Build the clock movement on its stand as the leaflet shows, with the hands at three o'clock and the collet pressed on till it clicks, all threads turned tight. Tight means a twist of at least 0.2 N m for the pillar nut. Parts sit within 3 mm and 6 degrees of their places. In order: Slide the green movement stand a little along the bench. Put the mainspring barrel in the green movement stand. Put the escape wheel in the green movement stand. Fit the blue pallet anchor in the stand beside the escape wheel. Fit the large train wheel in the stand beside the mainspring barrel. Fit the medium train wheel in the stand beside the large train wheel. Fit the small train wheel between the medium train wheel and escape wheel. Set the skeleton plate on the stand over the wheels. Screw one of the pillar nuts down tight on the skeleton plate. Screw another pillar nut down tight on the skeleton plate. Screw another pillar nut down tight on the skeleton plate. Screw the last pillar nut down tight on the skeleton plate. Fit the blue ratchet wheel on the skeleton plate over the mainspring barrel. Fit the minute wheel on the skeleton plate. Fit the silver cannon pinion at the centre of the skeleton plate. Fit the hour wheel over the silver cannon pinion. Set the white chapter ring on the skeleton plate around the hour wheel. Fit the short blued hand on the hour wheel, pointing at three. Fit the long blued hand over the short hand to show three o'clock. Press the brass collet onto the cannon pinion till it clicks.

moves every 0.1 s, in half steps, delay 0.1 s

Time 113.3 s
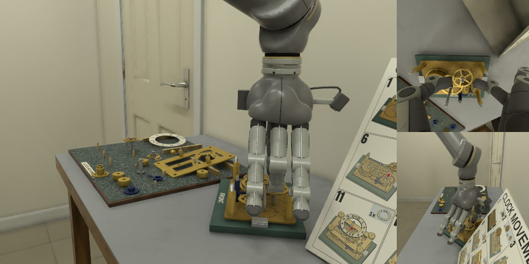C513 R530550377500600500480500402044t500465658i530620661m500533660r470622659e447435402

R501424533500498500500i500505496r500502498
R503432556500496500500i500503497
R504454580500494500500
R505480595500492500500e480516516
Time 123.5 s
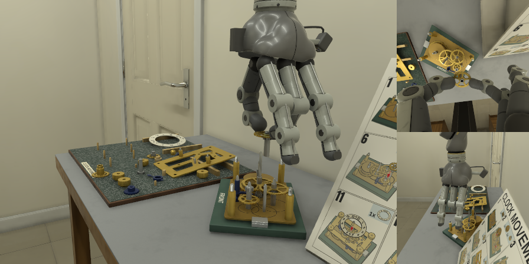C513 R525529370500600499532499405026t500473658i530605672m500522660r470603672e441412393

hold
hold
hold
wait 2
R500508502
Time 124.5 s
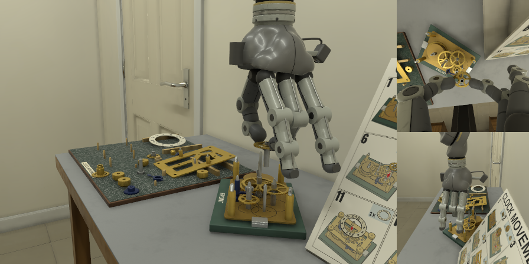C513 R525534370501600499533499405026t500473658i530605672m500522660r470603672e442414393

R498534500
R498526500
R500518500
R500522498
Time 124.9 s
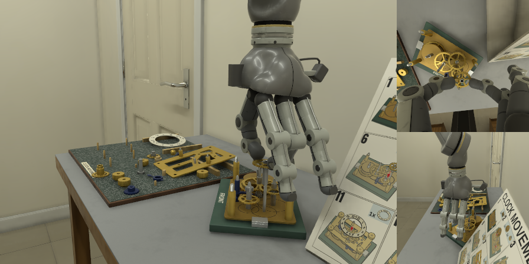C513 R525541370501600499533499405026t500473658i530605672m500523660r470603672e445418394

R500530500
R500534500e508526510
R500536500
R500532500
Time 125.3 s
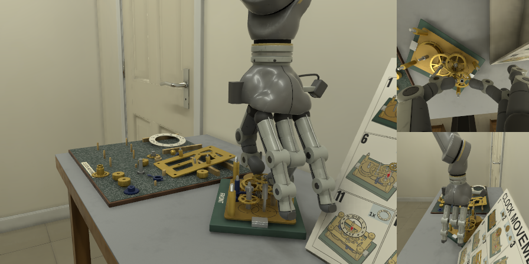C513 R525547370500600499533499405026t500473658i530605672m500522660r470603672e447422396

R500524500
R500512500
hold
R500500500
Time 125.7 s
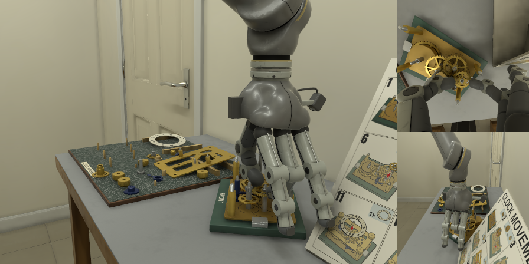C513 R525552370501600500533499405026t500473658i530605672m500522660r470603672e448425396

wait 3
Rt500502499i500499500
Rt500501500m500499500
Rt500499500i500501500m500501500
Rt500498500i500501500m500502500
Rt500496500m500504500
hold
Rt500499500i500507495m500503500r500508495
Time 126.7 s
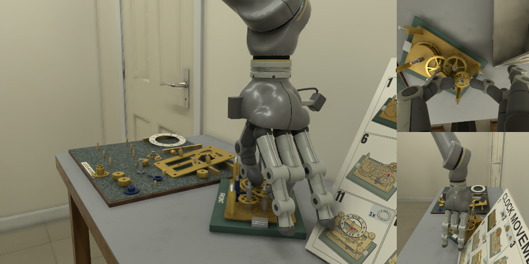C513 R525552370501600500532499405031t500470658i530605672m500525660r470603672e448425396

Ri500513491r500513492
R500498500t500501500i500515489r500513491
R500490500i500512491r500511492
R498478500i500508494r500509493
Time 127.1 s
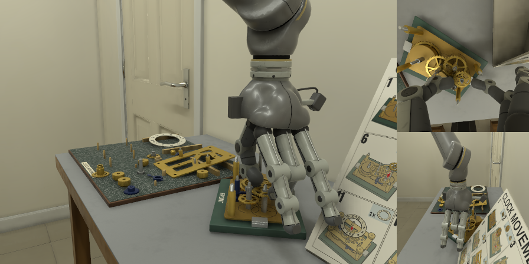C513 R525551370501600500533499405034t500470658i530618662m500527660r470616664e448425396

R498460500
R498446500500498500500i500502498r500504497
R491444502500492500500
R485452505500488502500i500502498
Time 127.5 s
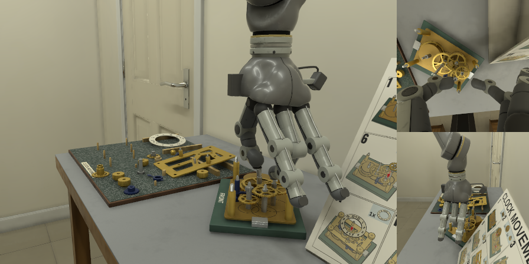C513 R525542370501600500534499406033t500470658i530623659m500527660r470624658e445420395

R485466503500488502500r500501499
R489480502500490502500i500504496
R494490501498494502500
R498498500
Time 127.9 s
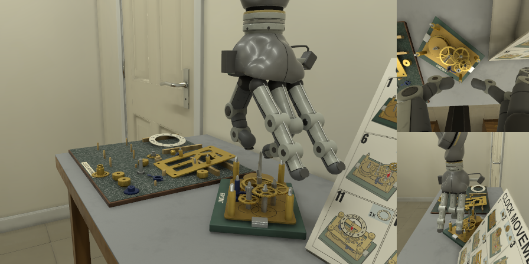C513 R522535371500600499541499409033t500470658i530622659m500527660r470625657e441413393

R500500500500500500500i500504496
hold
hold
Rt500493508m500507507
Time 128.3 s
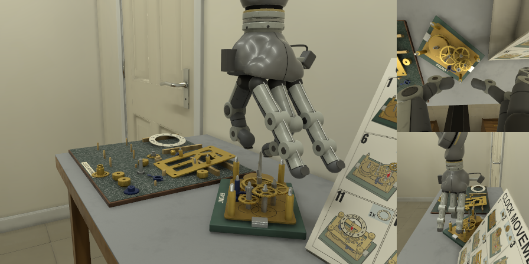C513 R522535371500600499542499409033t500470658i530622659m500527660r470625657e441413393

Rt500476518m500527517
Rt500456520m500548518
Rt500447510m500552509
Rt500464503m500535501
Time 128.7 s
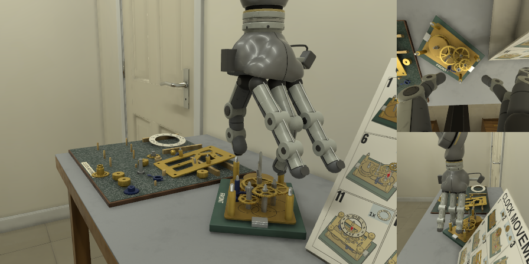C513 R522535371500600499542499409101t500439678i530622659m500564680r470625657e441413393

Rt500480498m500517498
Rt500490497
hold
R500500500500498500500t500501499i500503497m500496500
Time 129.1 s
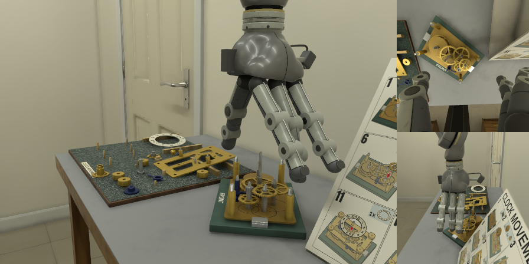C513 R522535371500600499542499409152t500410677i530622659m500590678r470625657e441413393

R491500502500494500500t500510499m500488500
R483500505500486502500t500511499
R470502508500476502500t500510499m500490499
R460502508500468502500t500508499m500490499e474478497
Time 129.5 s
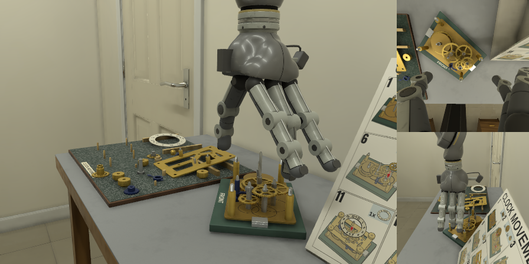C513 R519535372500600499549499413136t500419676i530621660m500579679r470625656e440412393

R453500509500464502500t500507500m500489500
R453500511500462502500t500506500m500495500
R453502511500462502500t500507500m500495500
R453502509498464502500t500503500m500499500
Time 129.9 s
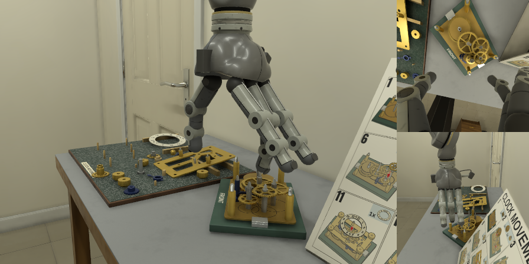C513 R509536374499600498571500430118t500427676i530621660m500569678r470625656e434406391

R453500509498464502500t500499501i500502498m500493501r500497503
R453502511500464502500t500499500i500504497m500498500r500500501
R455502509500464502500t500504500
R457502510500464502500t500502500m500499500
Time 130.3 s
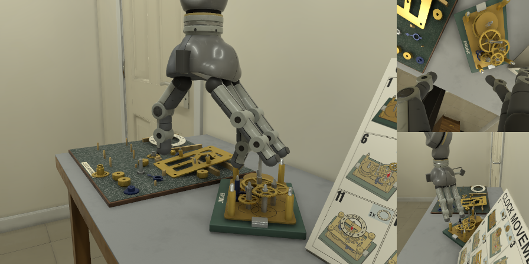C513 R499536376499600497588500452112t500428677i530622659m500564678r470625657e429400388

R458500514498464500500t500505500i500499501m500493500r500498502
R464502515498464500500t500500499i500501499m500499500r500501499e475486495
R470502516498462502500t500504500i500498502m500496500r500499500
R476502518498464502500t500501500i500501499m500504500r500501498
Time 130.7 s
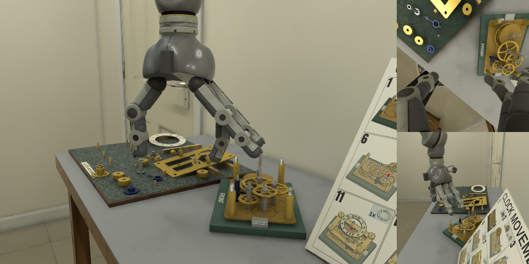C513 R489536379500600496599499483106t500432676i530623659m500561678r470623659e422395385

R481500521500464502500t500501500r500503497
R483500521500464502500i500502498r500503497
R491502523498464500500i500502498r500503497
R494502527498464500500r500503497
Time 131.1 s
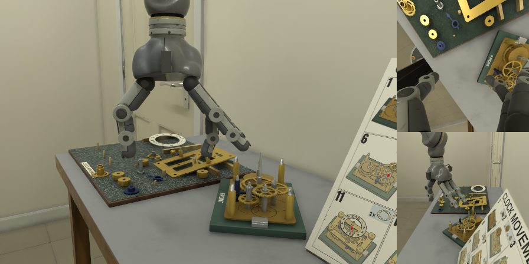C513 R486537383500600495600500507108t500433676i530623659m500564678r470620661e421393383

R498502528498464500500i500503497r500503497
R502502529500464500500r500503497
R504500529500462500500r500503497
R506500530498464500500r500503497
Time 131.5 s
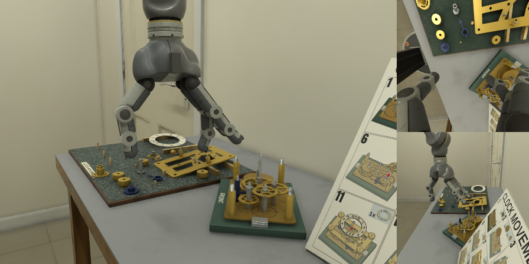C513 R486537390502600494594500535107t500433676i530622659m500564678r470617664e421393383

R506502530498464500500r500504496e503506507
R508502530498464500500r500505496e503506507
R506500530500464500500r500506495e505504503
R506500528500464500500
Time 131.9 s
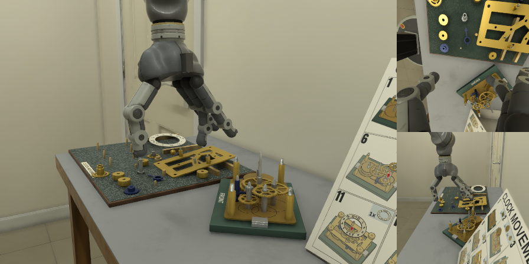C513 R487537397504600493580501560107t500433676i530622659m500564678r470617664e422394384

R506502530500464500500r500505496
R506502530498464498500r500505496
R506502530498464498500r500505496
R506500530500462498500r500503497
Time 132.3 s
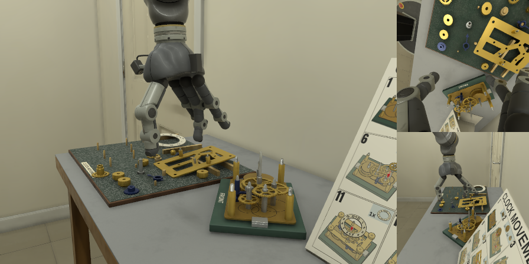C513 R489538404507600494557501582107t500433676i530622659m500564678r470622659e423394384

R506500530500462500500
R506502530500464500500
R508502530500464498500
R506502530500464498500
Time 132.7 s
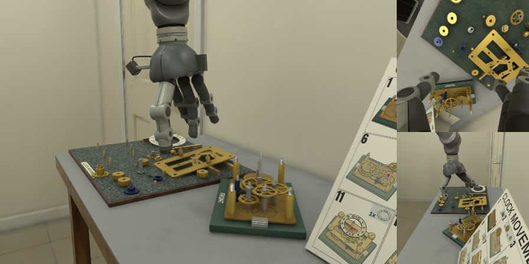C513 R490538410508600496534501594107t500433676i530622659m500564678r470624657e426395384

R506500528500464498500
R506500528498464498500
R506502530500464498500
R506502530500464498500
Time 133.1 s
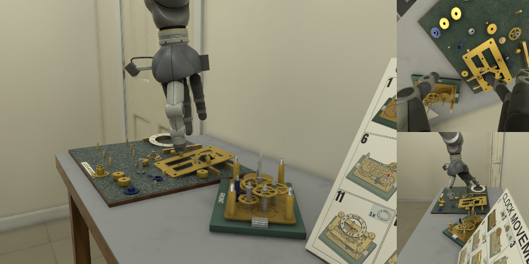C513 R492538417511599498507502600107t500433676i530622659m500564678r470624657e428396384

R506500528500464498500e508506502
R506500530500464498500
R506500530500464498500
R508502530500464500500
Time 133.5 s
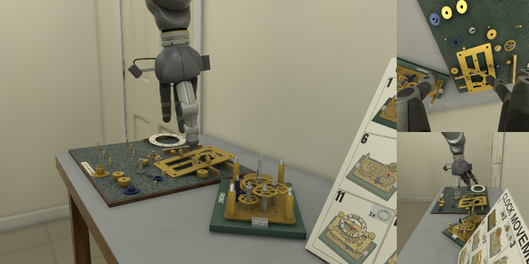C513 R493539423512599501479502598107t500433676i530622659m500564678r470624657e430397384

R508502530500462500500
R506502528500464498500
R506500530502464498500
R506502530502464500500
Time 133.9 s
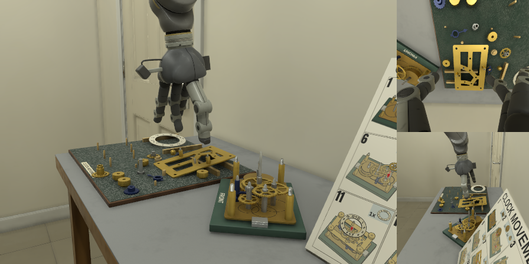C513 R495539431512599505449502586107t500433676i530622659m500564678r470624657e435398383

R508510528502464500500
R507518526500466500500
R505524517500478500500
R500526508500490500500
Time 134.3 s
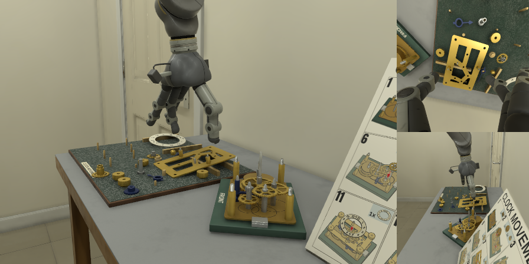C513 R496543436510599507430502571107t500433676i530622659m500564678r470624657e441402383

R500516502
hold
R500500500
hold
R500500500
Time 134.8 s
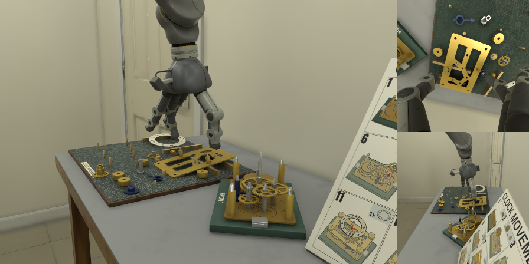C513 R496545437510599507429502570107t500433676i530622659m500564678r470624657e442403384

hold
hold
R500510500502500498500
R500522500
R500534498
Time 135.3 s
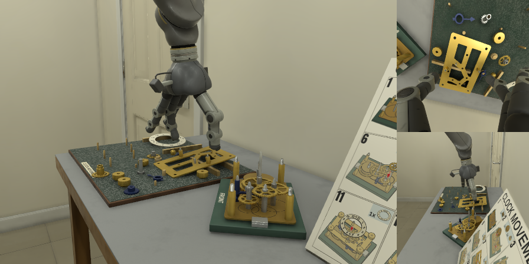C513 R496546437510599508429501571107t500433676i530622659m500564678r470624657e442404384

R502538500
R500534500
R500522500e502514511
hold
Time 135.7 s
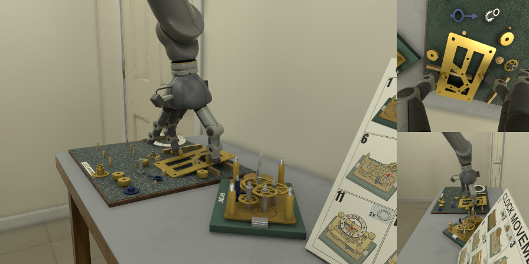C513 R496554437510599508429502571107t500433676i530622659m500564678r470624657e445408387

hold
hold
R500500500
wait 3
Rt500504500i500502498m500497500
Rt500505500m500496500
Rm500496500
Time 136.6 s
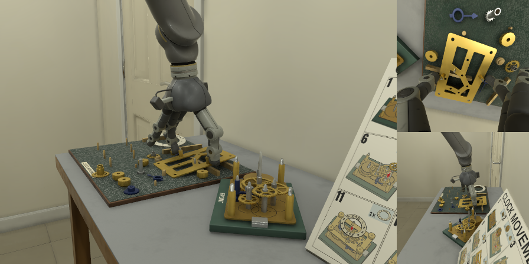C513 R496554437510599508429501570107t500434676i530622659m500564678r470624657e444409388

Ri500503497m500496500
Rt500498500m500496500
Rt500497500m500496500
Rt500503500i500503497m500493500r500499501
Rt500510500i500499501m500485500r500493506
R500498498t500515500i500495504m500478499
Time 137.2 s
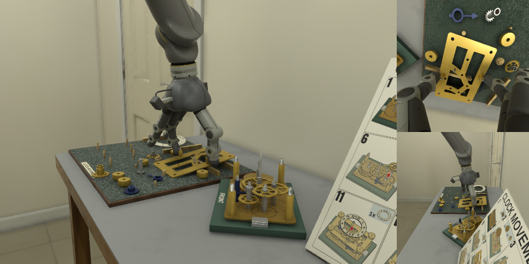C513 R496555437510599508429501570097t500436676i530620661m500557678r470623659e444409388

R500492498i500493506r500492506
R500482500t500517500i500492506m500477498r500492506
R500464500i500493505r500492506
R500454500r500492505
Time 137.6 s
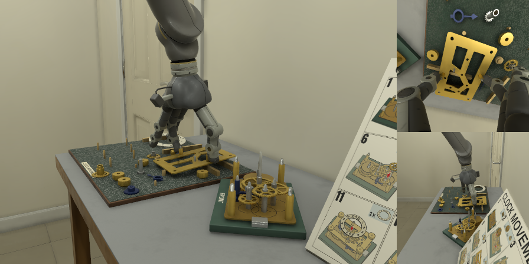C513 R496552437510599509429501570096t500437676i530611668m500556678r470614666e444408387

R500458498i500499501r500492505
R500468500r500492505
R500482500r500492505
Rr500492504
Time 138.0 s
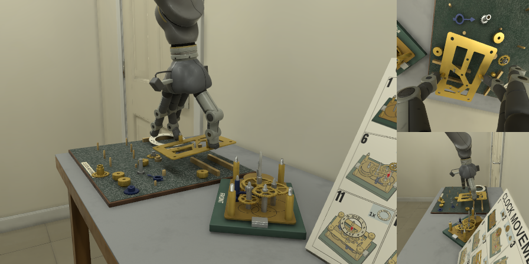C513 R496544437511599509429501571095t500437676i530608670m500556678r470603673e441403384

hold
hold
Rr500496501
hold
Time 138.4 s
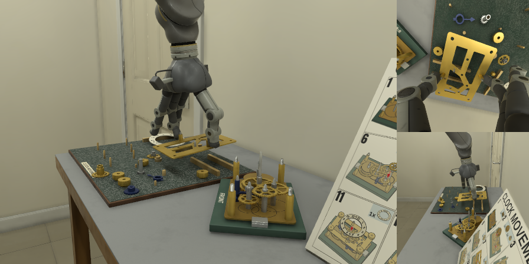C513 R496544437510599508429501571095t500437676i530608670m500556678r470597675e442403384

hold
R498500500
hold
hold
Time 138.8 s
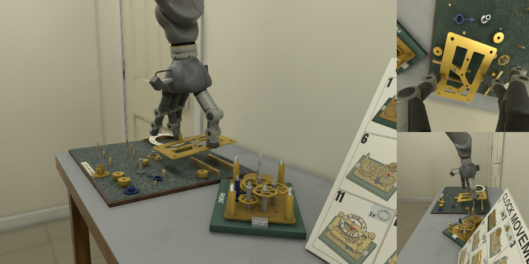C513 R496545437510599508429501571095t500437676i530608670m500556678r470594676e442403384

hold
R504494493500508500500
R509490488500516500500
R512488480500524502500
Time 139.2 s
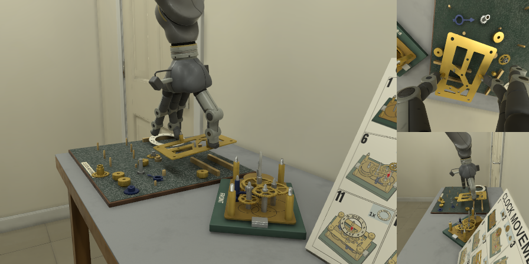C513 R497544436511599508432502573095t500437676i530608670m500556678r470594676e441403384

R513486474500532502500
R516484471500536502500
R516482471500536502500
R517482469500536502500e485494503
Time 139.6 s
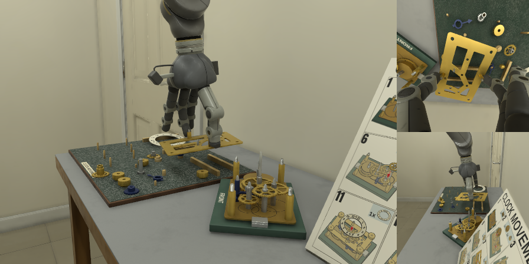C513 R500541430511599505452501588095t500437676i530608670m500556678r470594676e440401383

R516484471500536502500e485496505
R514484472500536502500e491496502
R516484471500536500500
R517484469500534500500
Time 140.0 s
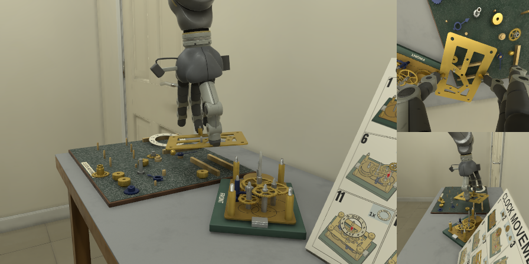C513 R504538424510599502478500598095t500437676i530608670m500556678r470594676e438400384

R516484471500534502500
R518482471500536502500
R518482471500536502500
R516484471500536502500
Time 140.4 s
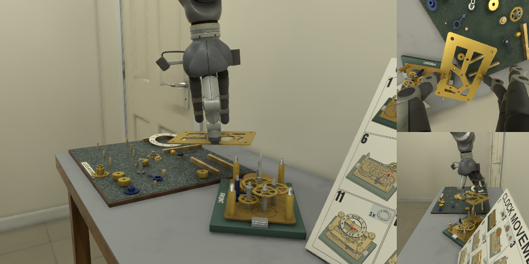C513 R507535417510600500506500600095t500437676i530608670m500556678r470594676e437399383

R516484471500536500500
R516484471500536500500
R516482471500536502500
R516482471500536502500
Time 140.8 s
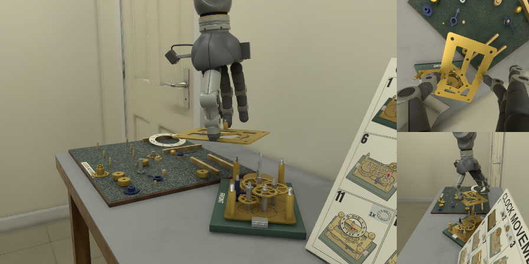C513 R511532411508600497533500594095t500437676i530608670m500556678r470594676e436398383

R516484471502534500500
R516484471502534500500
R519484469500536500500e499504504
R518484471500536502500e499504504
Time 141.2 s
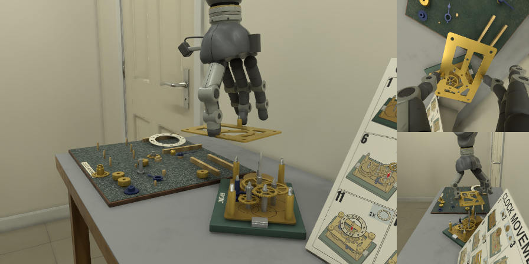C513 R515529404507600496558499582095t500437676i530608670m500556678r470594676e437398382

R516484471502536502500e502502500
R517484469502536500500
R515484468500536500500
R516484471500536500500
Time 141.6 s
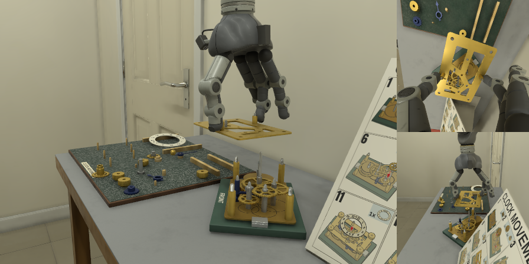C513 R519526398505600496578499562095t500437676i530608670m500556678r470594676e437399382

R516484471502536500500
R517484469502536500500
R517484469502536500500
R516488471502536500500
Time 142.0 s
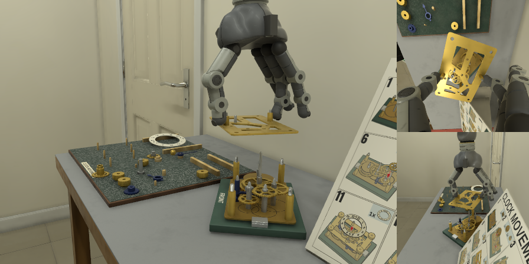C513 R523522390503600496594498535095t500437676i530608670m500556678r470594676e438399382

R516496471500534500500
R516522473500530500500
R512544480500524500500
R506546489500514500500e517530518
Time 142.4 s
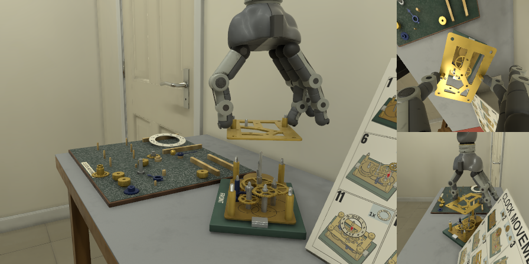C513 R526525385502600496599499514095t500437676i530608670m500556678r470594676e441401382

R503532496
R498514498500502498500
hold
R500498500
